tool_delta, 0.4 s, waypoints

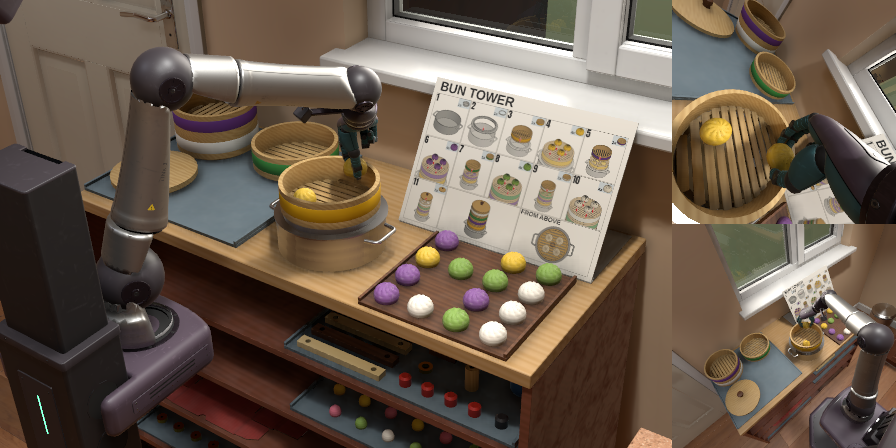R -5 878 1662, 9 100 1, -15 0 99, 37, tips 15 20 125, 24 71 125, 6 71 125, -10 42 59, -22 40 54. Base. Camera 1045, -2 52 86, 100 5 0

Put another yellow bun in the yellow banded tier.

R503500530500501500486t500505499i500497500m500498499r500499501l500500500 B500500500
